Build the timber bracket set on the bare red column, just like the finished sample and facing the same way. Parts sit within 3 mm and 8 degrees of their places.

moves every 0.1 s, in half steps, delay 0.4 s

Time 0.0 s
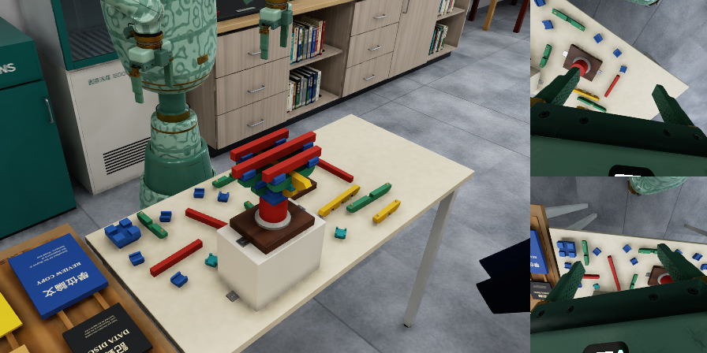C535 R426636539500600499547501588110e365545527 L505623587500600499547501588110e516560658

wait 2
R502502498502506498500
R505508497505514497500e487528492
R507514495507524495500e477546489
R513520496509532491500e475558488
R520528499511536492500e478576483 L498498502
R529536506515538494500e487592478
R540542516519540495500e501602478
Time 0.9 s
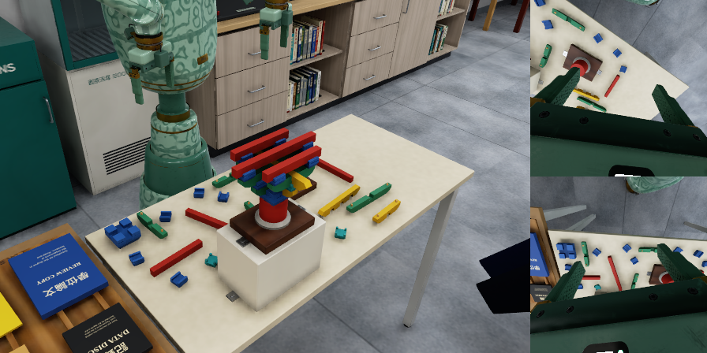C535 R426637538501600501552498586110e363547526 L505623587500600499547501588110e516560658

R551546526523538497500e522606477
R563548537522534501500e544610476
R574546549520530505500e564606479
R582538558513524508500e590588481
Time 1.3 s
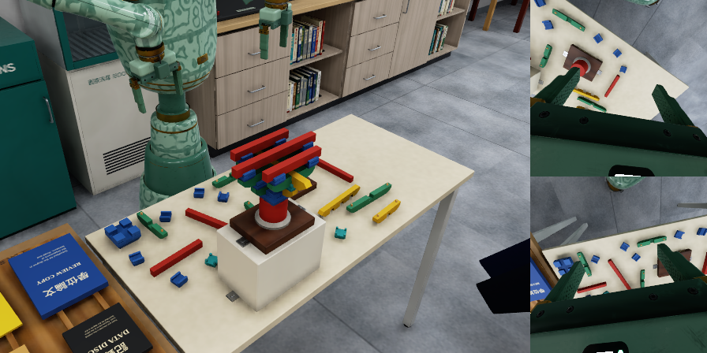C535 R431643538509599509572487568110e359564522 L505623587500600499547501588110e516560658

R584532563508518511500e607570485
R582522562502512512500e619548491
R576514560494508511500e622526497
R571508551486506510500e622510506
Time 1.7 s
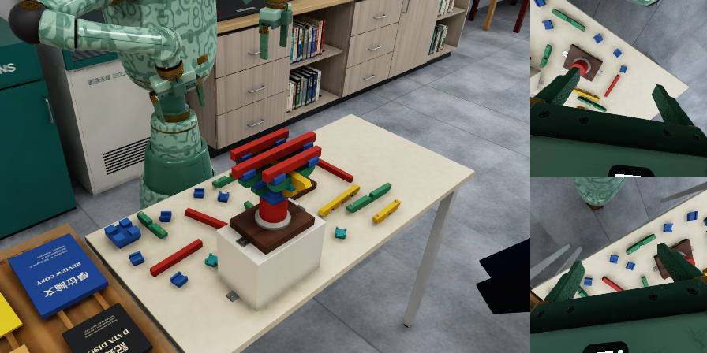C535 R446655547512596524589478540110e374593516 L505623587500600500547500588110e516560658

R563504541480506509500e616494511
R552498530477506507500e603482515
R544494518477504505500e587474517
R534494513480504501500e568474516
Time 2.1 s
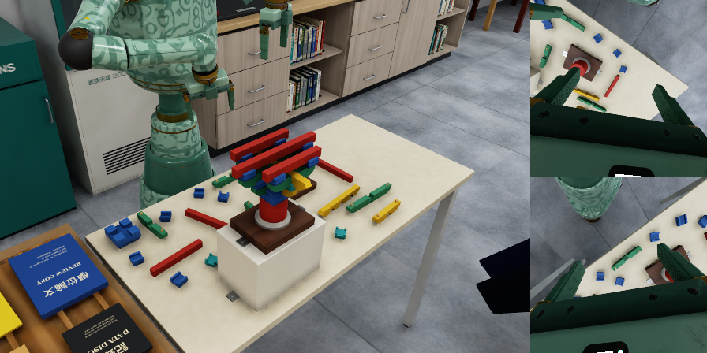C535 R462660559506597525594486532110e395599515 L505623587500600500547500588110e516560658

R525494508484502500500e549478513
R516494502490502501500e533484511
hold
R502498500498500500500
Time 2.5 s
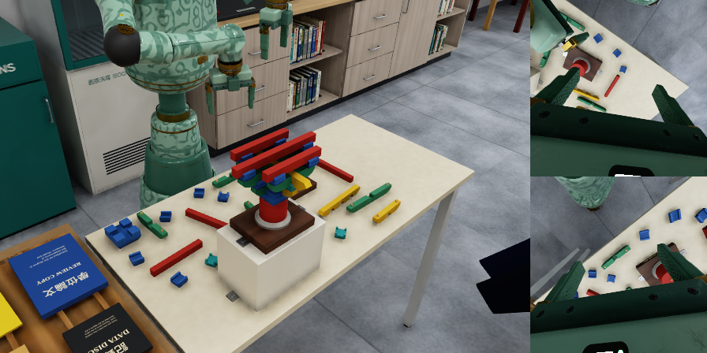C535 R476660566500600507596498529110e421595519 L505623587500600500547500588110e516560658

hold
hold
hold
R488492486500504500476
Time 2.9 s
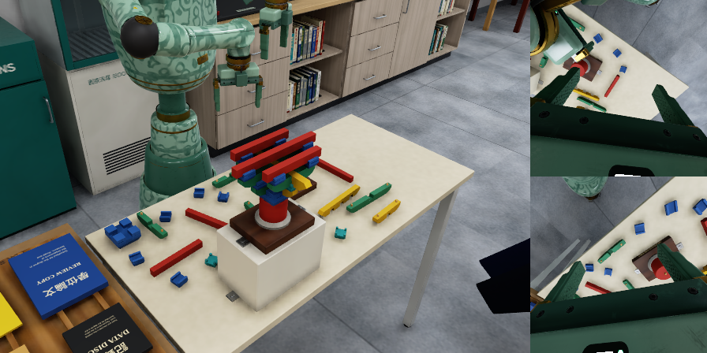C535 R479659566500600501596500527110e426593520 L505623587500600500547501588110e516560658

R478480471500508500500
R474460458500514500500
R473442450500520500500
R477426448500526500500
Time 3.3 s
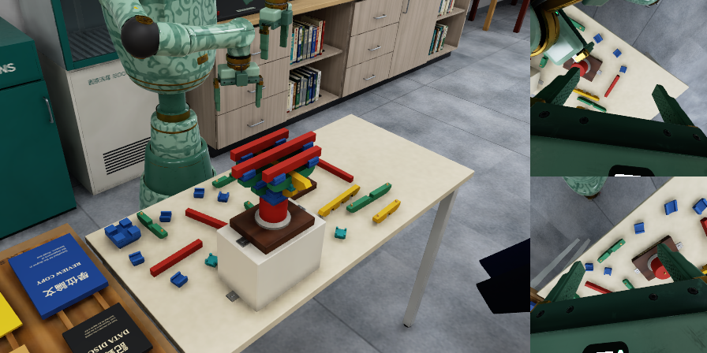C535 R479659566500600500596500527110e426593521 L505623587500600499547501588110e516560658

R485414451500530500500
R494408455500528500500
R502404458500526502500
R508404459500526502500
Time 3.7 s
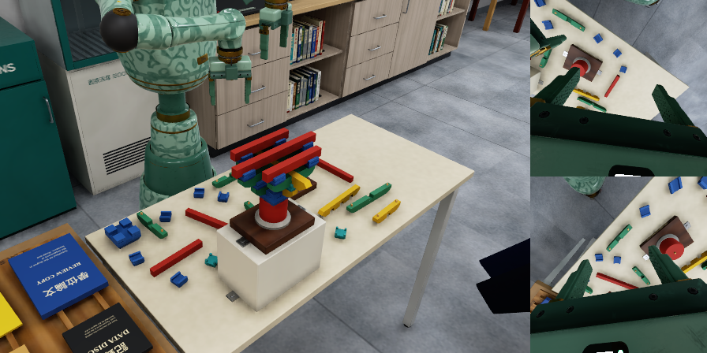C535 R473649556500600500599500515086e416588516 L505623587500600499547501588110e516560658

R512406457500524500500
R515408456500524502500
R517410454498522502500
R516416460498516500500
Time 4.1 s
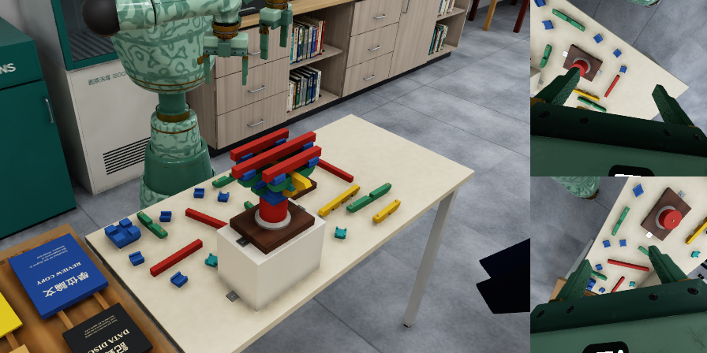C535 R472628546501600500600499493086e409578514 L505623587500600499547501588110e516560658

R513426469500510500500
R505448477500510500500
R499470482498510500500
R497488490498506500500
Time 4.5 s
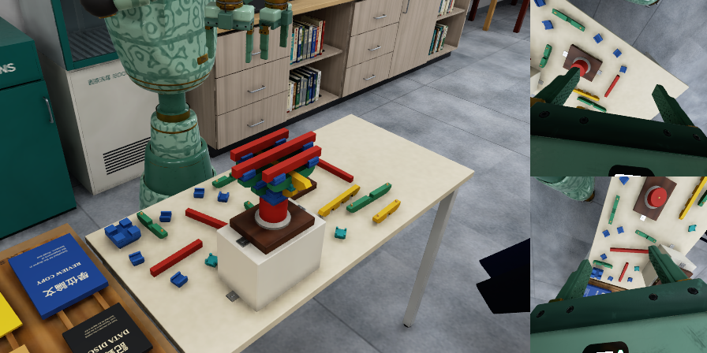C535 R476606535501600500597499475086e409566515 L505623587500600500547501588110e516560658

hold
R500500500
hold
L500496500500500500460
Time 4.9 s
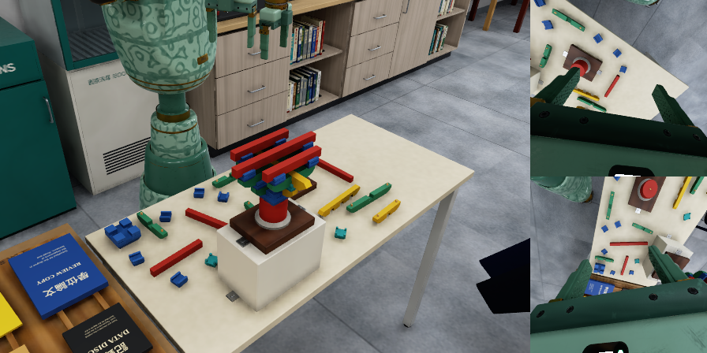C535 R476599531501600500595499469086e409562516 L505623587500600500547501588110e516560658

L502480502500494500460
L505462505500488500460
L513448508500480500464
L525442512500472500500
L538442520500468500500
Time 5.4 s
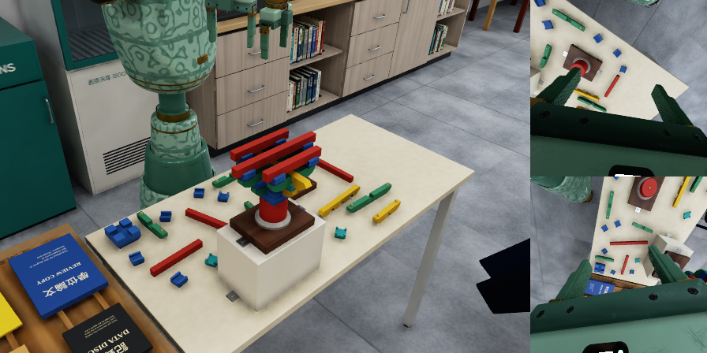C535 R476599531501600500595499469086e409562516 L505622587500600500547501588093e516560658

L545444525500464500500
L553448528500464500500
L556456530500464500500
L556466530502466500500
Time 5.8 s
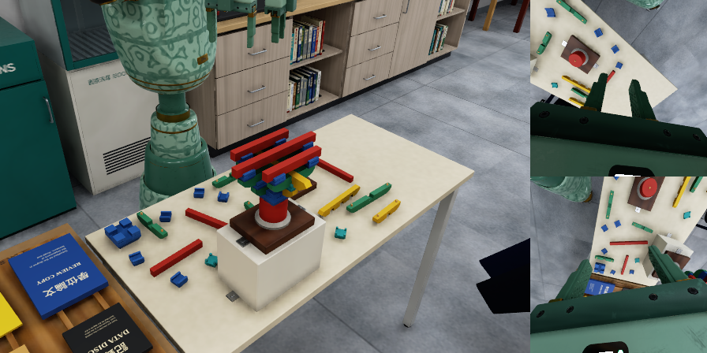C535 R476599531501600500595499469086e409562516 L508612588500600499533501594034e515554660

L553476528502472500500
L543488522500480500500
L532500517500488500500
L517502511500494498500
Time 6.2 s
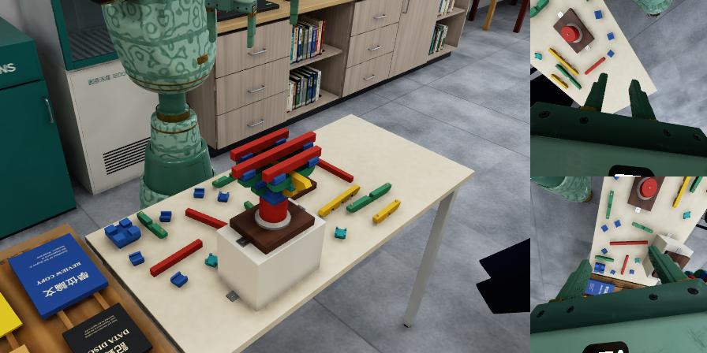C535 R476599531501600500595499469086e409562516 L519601594500600499506501600034e516548667

hold
L500500500500500500500
hold
hold
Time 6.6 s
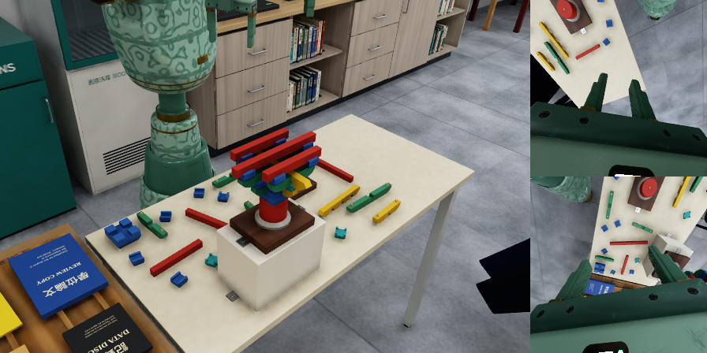C535 R476599531501600500595499469086e409562516 L529598599499600499490501599034e518547671

hold
L498498502 B502501496
B505502489
B508503482
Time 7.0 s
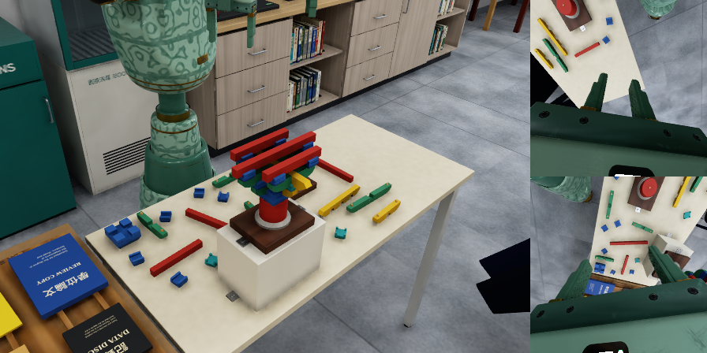C535 R476599530501600500595499469086e409562516 L530598599499600499489501599034e518547671

B511504474
B514505467
B517507461
B520508456
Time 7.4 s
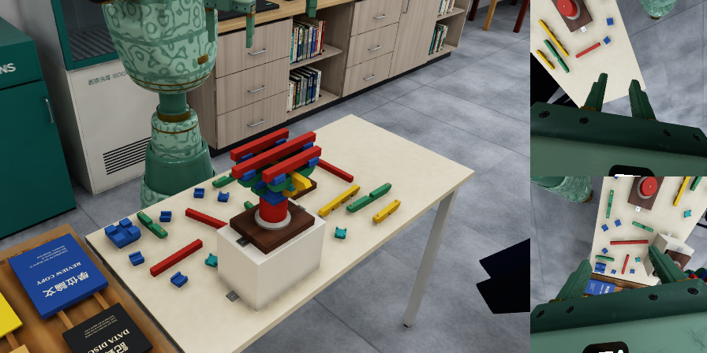C535 R475598530501600500595499468086e408562516 L530598598499600499491501600034e519547669

B522508452
B524508448
B525509444
B525509443
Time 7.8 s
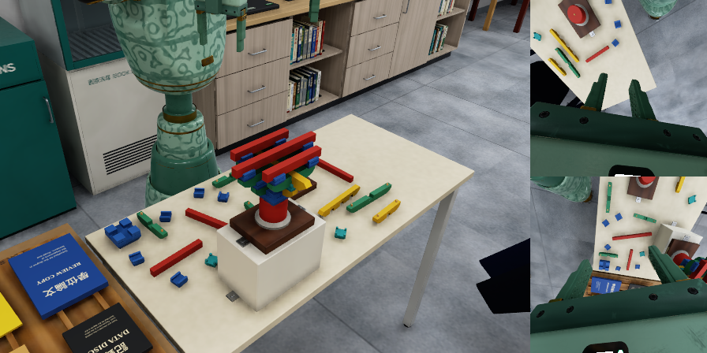C535 R470599523501600500591499458086e401562516 L531598586499600499500501600034e527547658

B526509442
B526509443
B525509444
B524509447
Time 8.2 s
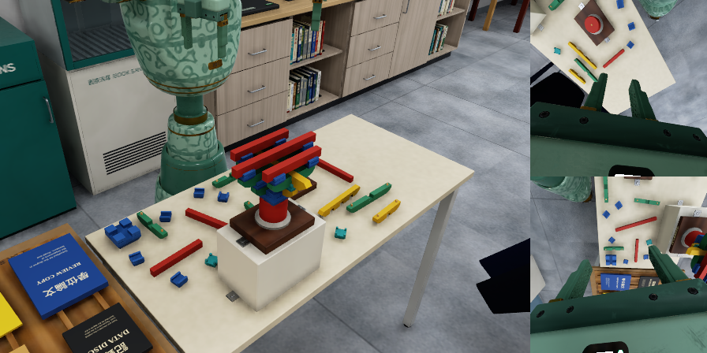C535 R460599514501600500583499444086e391562518 L531598566499600500516501599034e538547638

B522508450
B520507455
B518507460
B515506466
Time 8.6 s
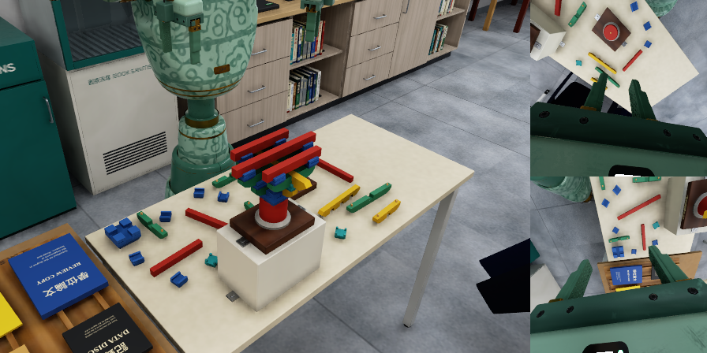C535 R448599506501600500572499431086e380562522 L526598544499600500533501594034e546547614

B512504473
B509503480
B506502487
hold
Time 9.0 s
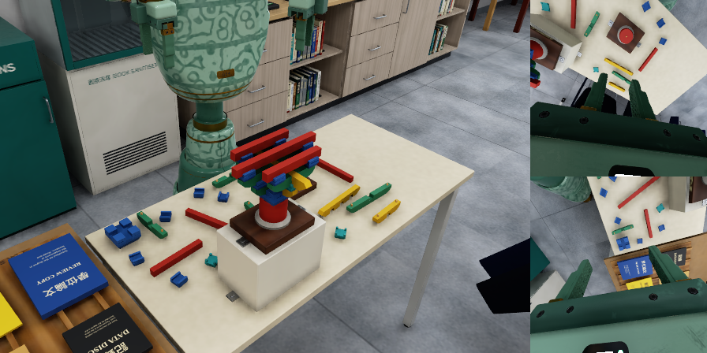C535 R436599500501600500561499420086e371562527 L519598527499600500548500588034e550547591

hold
hold
hold
hold
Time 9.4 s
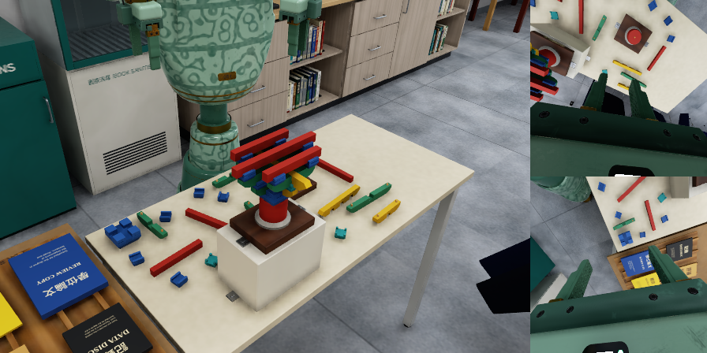C535 R431599499501600500556499417086e369562529 L516598521499600500552500585034e550547585

hold
R500504502 L500504502
R500512502e500510500 L500512502e500510500
R500520500e500518498 L500522500e500520498
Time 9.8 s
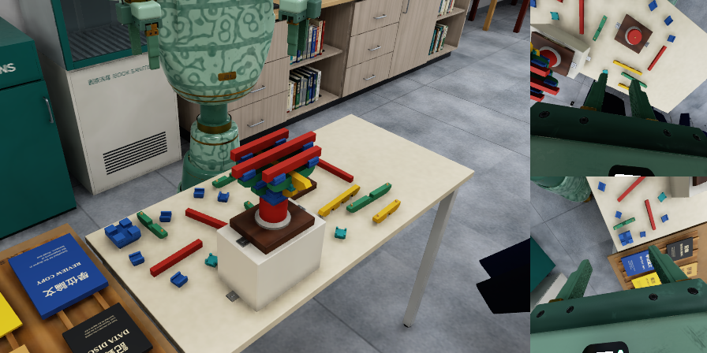C535 R431599499501600500556499417086e369562529 L516598521499600500552501585034e550547585

R500528498e500528498 L500530498e503528496
R500536500e499534496 L500534498e505532497
R500544502e499540496 L500544502e507538495
R500550500e497544495 L500550502e509542495
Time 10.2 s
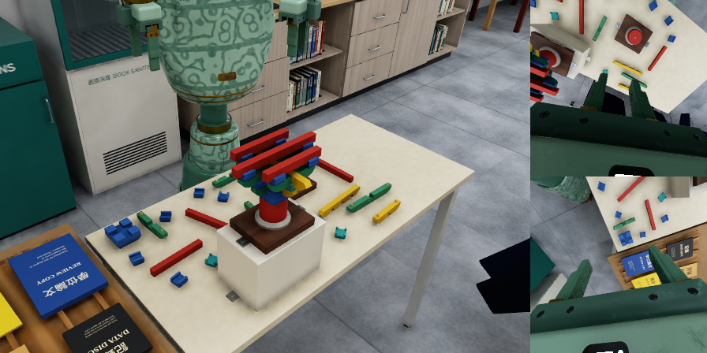C535 R431600499501600499556499417086e369563529 L516600521499600500552501585034e550548585

R500550500e497546493 L502550500e509546493
R500544500e499544494 L502544500e509542495
R500542500e499544494 L500542500e509540495
R500538502502500500500e499540494 L500538502e507538493
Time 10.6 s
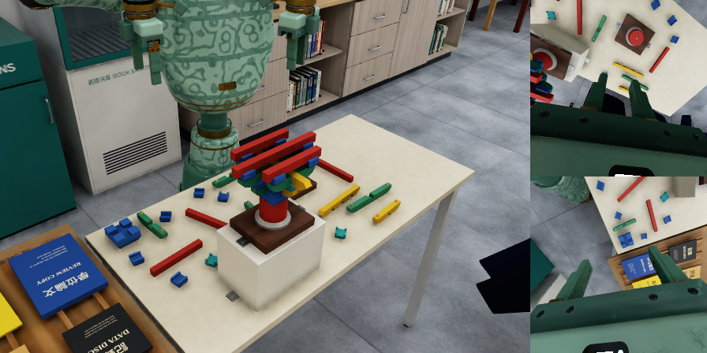C535 R431608499501600500556499417086e368570528 L516608520499600500552501585034e551556584

R500534502e499538494 L500534502502500500500e507536495
R500534502e499538494 L500534500e507536495
R500536500e499538494 L500536500e507536495
R500540500e499540494 L500540502e509538495
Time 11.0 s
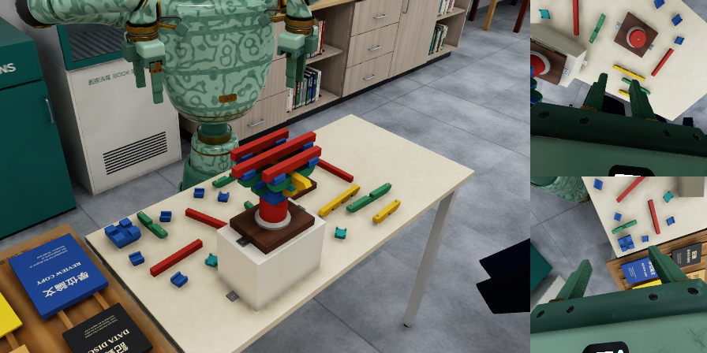C535 R431619498501600499556499417086e368580527 L516619520499600500552501585034e553565582

R500544500e499546492 L500542502e511542494
R500540500e499544492 L500540500e511540494
R500536502e499538494 L500538500e509536493
R500534502e499538494 L500536500e509536493
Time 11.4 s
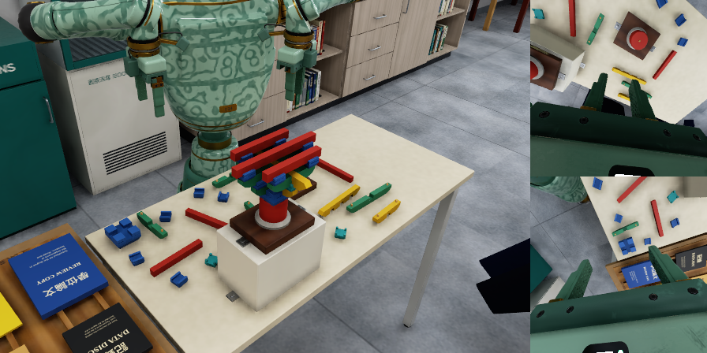C535 R431627498501600500556500417086e368589525 L516627520499600501552500585034e555573581

R500536502e499540492 L500536502e509536493
R500540500e499542492 L500538502e511540494
R500542500e499546492 L500542500e511542492
R500542500e499548490 L500542500e511542492
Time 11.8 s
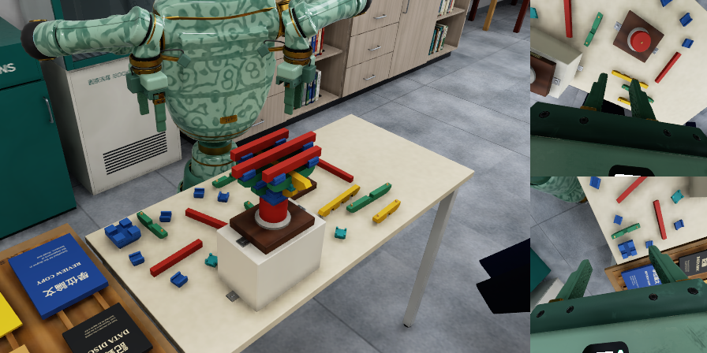C535 R432637498500600500556500417086e367598524 L516636520499600501552500585034e557582580

R498542502e497548490 L500542502e513544492
R498542502e497548490 L500542502e514544490
R500536502e499540492 L500536502e511538492
R500536502e499540490 L500536502e511536492
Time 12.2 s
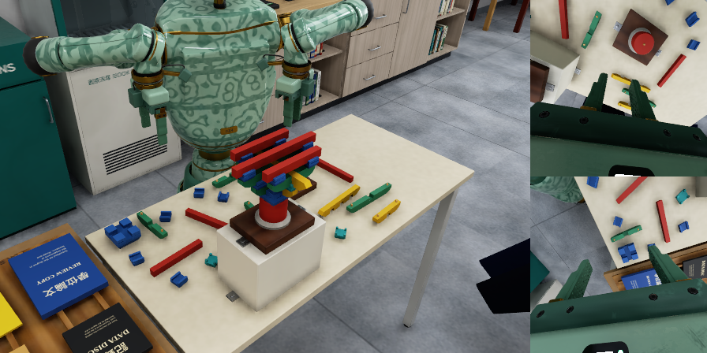C535 R432646498500600500556500417086e367608522 L516645520499600501552500585034e559591578

R500532502e499538492 L500532502e509534491
R500534500e499538492 L498532502e509534491
R500536502e499542490 L500536502e511536492
R500536502e499542490 L500536500e511536492
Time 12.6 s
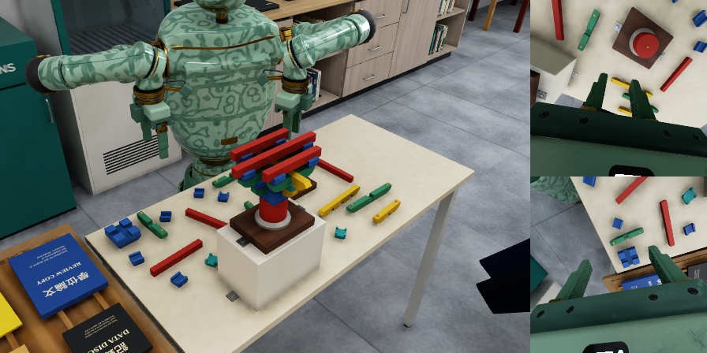C535 R431655498501600500556500417086e366618520 L516654520499600501552500585034e562600576

R500530502e499540492 L500530502e511536492
R497524504e499536492 L499524504e509532491
R497516504498500500500e499528494 L498514502498500500500e507522495
Re501514496 L498506502
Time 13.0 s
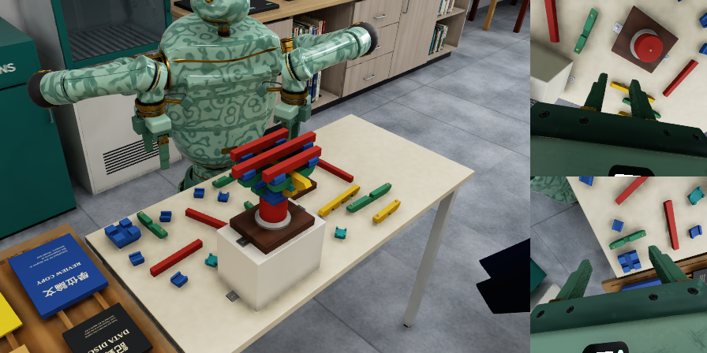C535 R431663499500600500556500417086e366627518 L516662520499600501552500585034e564608574

L499500504
hold
hold
hold
